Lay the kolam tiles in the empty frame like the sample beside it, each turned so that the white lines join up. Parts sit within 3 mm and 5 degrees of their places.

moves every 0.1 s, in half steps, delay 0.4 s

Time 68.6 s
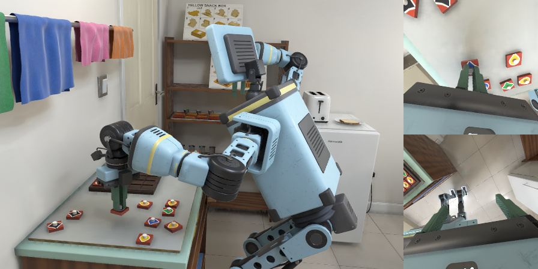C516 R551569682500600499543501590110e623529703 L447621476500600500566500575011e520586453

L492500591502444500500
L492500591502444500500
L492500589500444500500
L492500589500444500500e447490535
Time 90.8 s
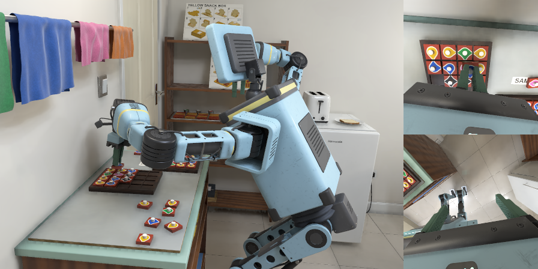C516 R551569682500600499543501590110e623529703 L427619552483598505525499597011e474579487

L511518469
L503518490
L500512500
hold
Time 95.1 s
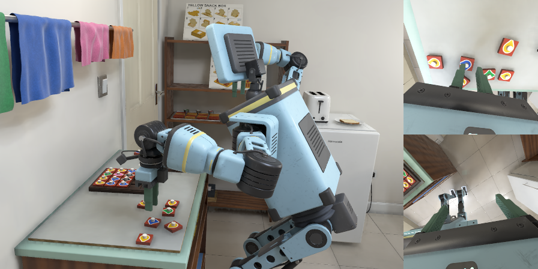C516 R551569682500600499543501590110e623529703 L471621474500600500527500596026e541582449

hold
L498512500
L498524500500500500497
L500528500
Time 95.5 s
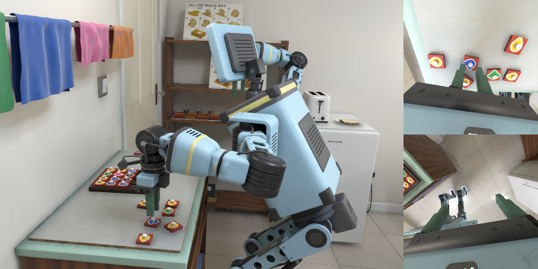C516 R551569682500600499543501590110e623529703 L472624473500600500527500596026e544582449

L500526500500500500494
L500520500
L498512500
hold
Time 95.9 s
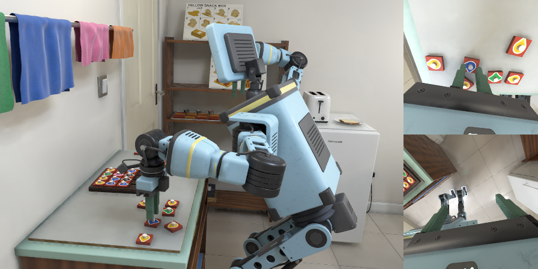C516 R551569682500600499543501590110e623529703 L471627473500600500527500596023e544582449

L500504500500500500482
hold
hold
hold
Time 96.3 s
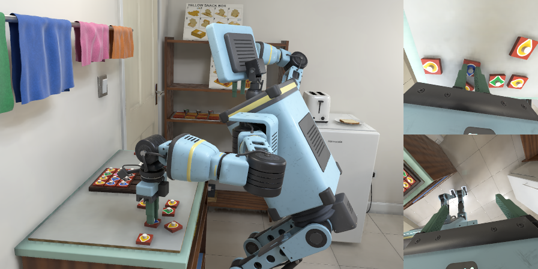C516 R551569682500600499543501590110e623529703 L471631473500600500527500596018e545581449

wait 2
L500490500
L498472504
L494452527500498500500e478506500
L487444555500494500500e454492504
L479462586500494500500e436478507
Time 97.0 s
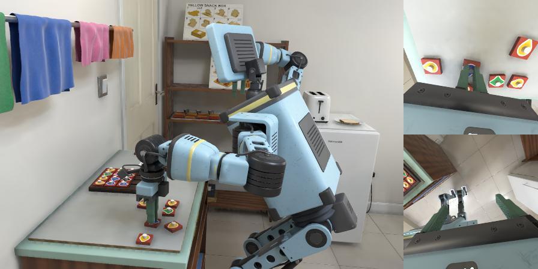C516 R551569682500600499543501590110e623529703 L471630473500600500527500596011e545581449

L475486609500494498500e417490511
L472498617500492500500
L470500617500492500500
L472500617502494500500
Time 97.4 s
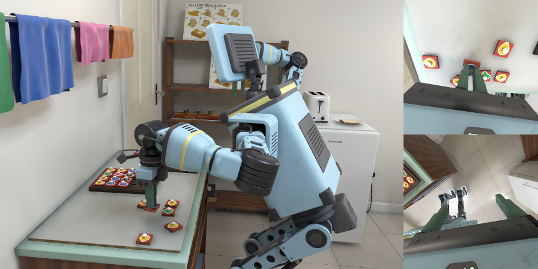C516 R551569682500600499543501590110e623529703 L469621481500600500524500597011e540581449

L472500617502494500500
L472500617500492502500
L472500615500492502500
L472500615500492500500e398512577
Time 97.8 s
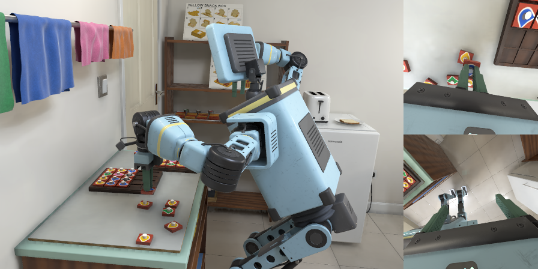C516 R551569682500600499543501590110e623529703 L462620507500600499519500598011e519580453

L472498615500492500500
L473498609500494500500
L478502594502494500500
L482508574
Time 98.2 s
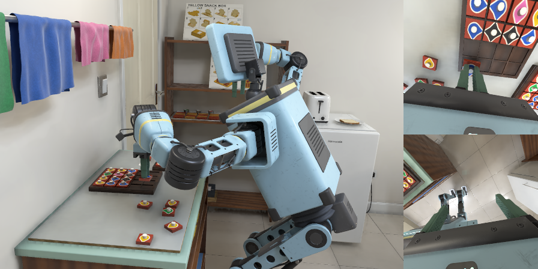C516 R551569682500600499543501590110e623529703 L456620533500600500513500599011e494584465

L487514555502496502500
L492518529
L499518508
L500512498
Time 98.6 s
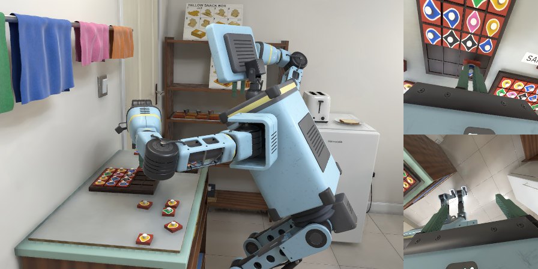C516 R551569682500600499543501590110e623529703 L450620555501600500508500600011e476586484

L500504498
hold
hold
L502504500500502500500
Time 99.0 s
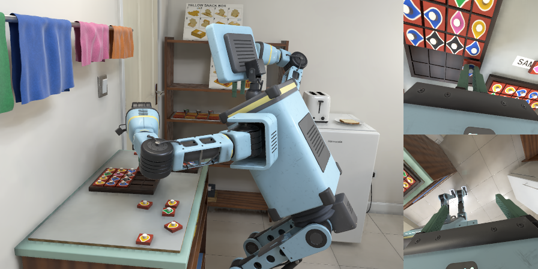C516 R551569682500600499543501590110e623529703 L449624561500600500507500600011e472588490

L504508498
L502512498
L500514500
L500514500
L500510500
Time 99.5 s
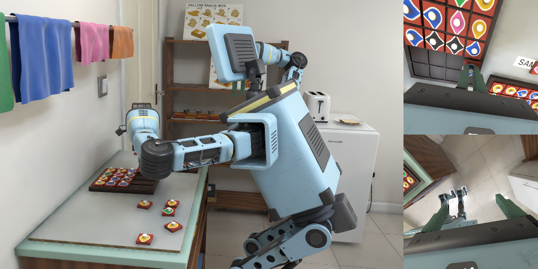C516 R551569682500600499543501590110e623529703 L449624561500600500507500600011e472588489

hold
L500502500
hold
hold
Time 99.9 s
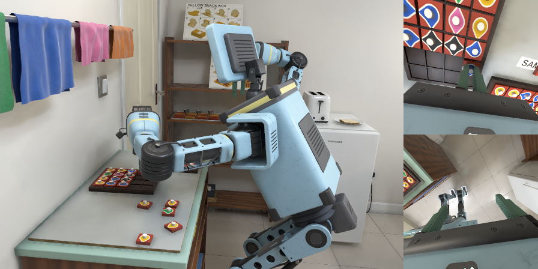C516 R551569682500600499543501590110e623529703 L449627561500600500508500600011e473589489

L500502500500502500510
L500502500500500500508
L500502500500500500500
hold
L500492500500500500507
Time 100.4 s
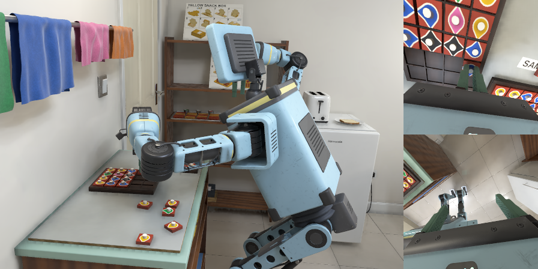C516 R551569682500600499543501590110e623529703 L449628561500600500508500600011e473590489

L500478500
L494468523e486482523
L487468561e469480557
L480476594e459476586
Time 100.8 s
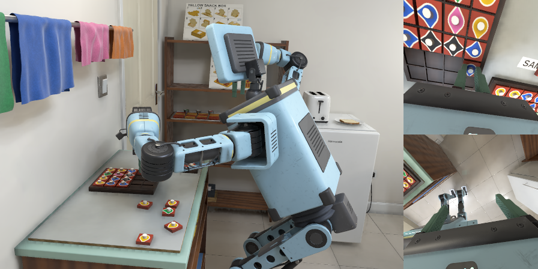C516 R551569682500600499543501590110e623529703 L449628561500600500508500600019e473590489

L474490613e461476602
L472498619500502500500
L472500621
L472500621
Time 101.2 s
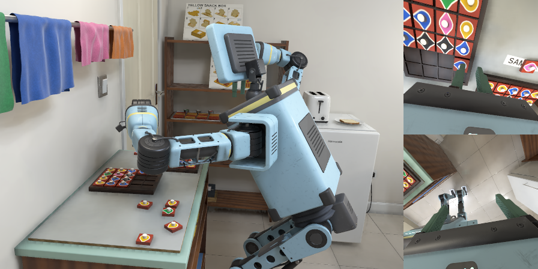C516 R551569682500600499543501590110e623529703 L447622569500600500508500600026e469587495

L472500619
L474502617
L477502606
L479504588500502502500e518484595
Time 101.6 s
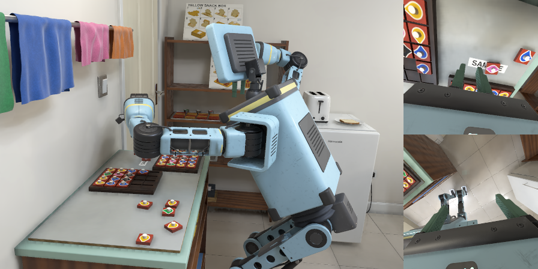C516 R551569682500600499543501590110e623529703 L441621595501600500509500600026e461583520

L482506572
L488512547
L494518521502500500500
L496516502
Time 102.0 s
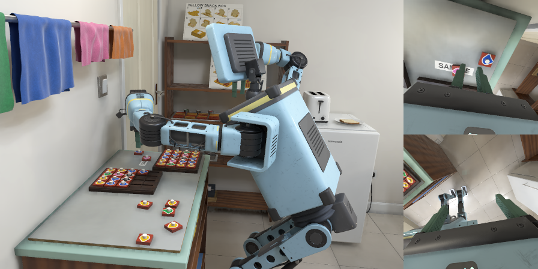C516 R551569682500600499543501590110e623529703 L435621620501600499509500600026e462581546

hold
hold
hold
L500514500
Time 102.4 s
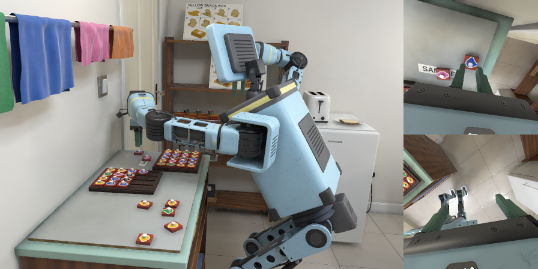C516 R551569682500600499543501590110e623529703 L433624628500600500510500600026e465580559

L500526500500500500496
L500530500
L500526500500500500492
L500520500
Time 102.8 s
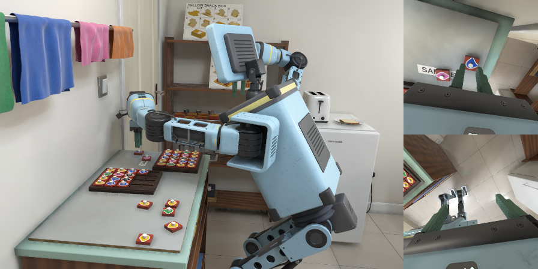C516 R551569682500600499543501590110e623529703 L433625628500600500510500600026e465581558

L500510500
L500504500
hold
L500504500500500500482
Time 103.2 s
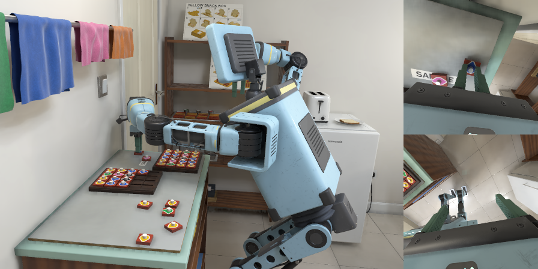C516 R551569682500600499543501590110e623529703 L433631628500600500510500600018e464584558

hold
hold
hold
hold
hold
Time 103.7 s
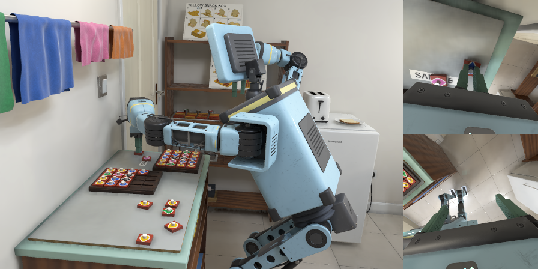C516 R551569682500600499543501590110e623529703 L433631628500600500510500600011e464585558

L500488498
L501470494
L506448471
L511442443500498500500
L516460408e480484403
L521486388500498500500
L522498378
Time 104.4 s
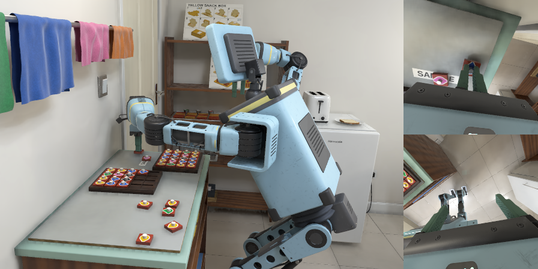C516 R551569682500600499543501590110e623529703 L433628627500600500510500600011e464583557

L524502378498496498500
L524502378
L524502378e522502382
L524500378500498498500
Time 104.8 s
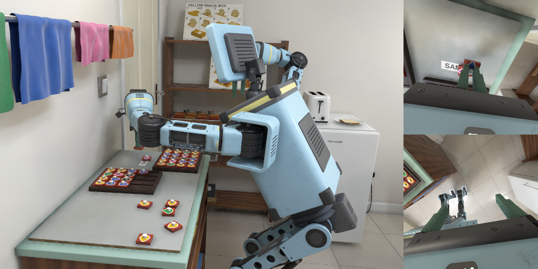C516 R551569682500600499543501590110e623529703 L437620609499600501508499600011e461581537

L524500380
L522504388500498498500
L520504400
L515508420498498500500
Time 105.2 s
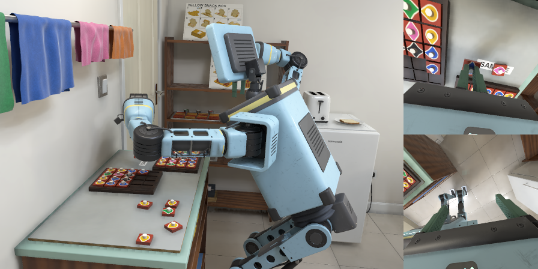C516 R551569682500600499543501590110e623529703 L442620583499600500507500600011e463583511

L511514441498498500500
L505518469
L501518490
L500512500
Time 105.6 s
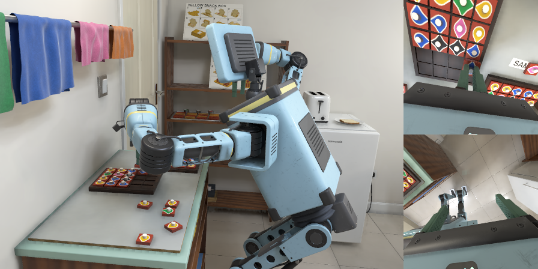C516 R551569682500600499543501590110e623529703 L447620558500600501505499600011e474584488

hold
hold
hold
L498504500500498500500
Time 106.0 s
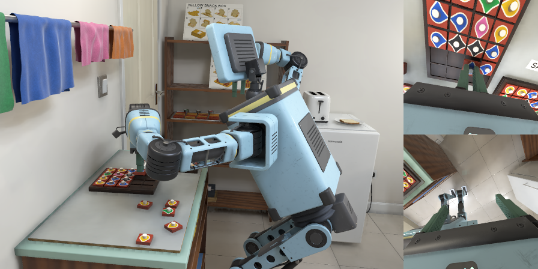C516 R551569682500600499543501590110e623529703 L449623550500600500504500600011e479585481

L498510502
L498514502500498500500
L500516500
L500514500
L500508500
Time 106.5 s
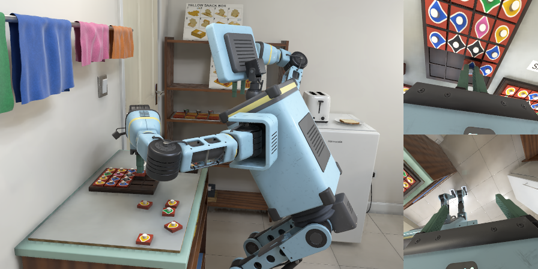C516 R551569682500600499543501590110e623529703 L449624550500600500504500600011e479586481

L500504500
hold
hold
L500502500500500500510
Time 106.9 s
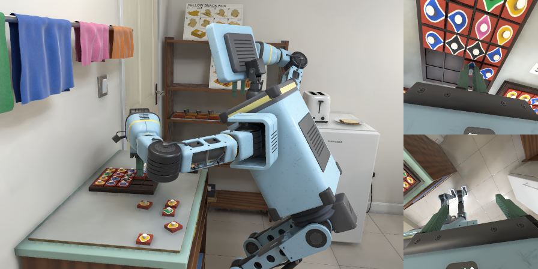C516 R551569682500600499543501590110e623529703 L449628550500600500503500600011e479587481

L500502500500500500508
hold
hold
L500494500500500500507
L500478502
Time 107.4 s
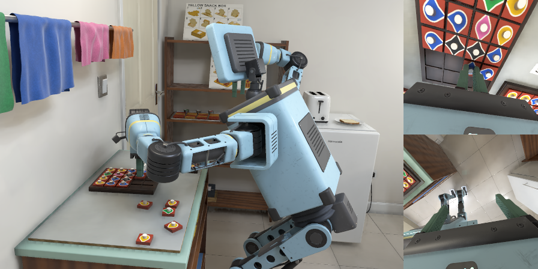C516 R551569682500600499543501590110e623529703 L449628550500600500503500600019e479587480

L498466526500502500500
L496468567500506500500e461488556
L495480601500508500500e447484587
L494490619500510500500
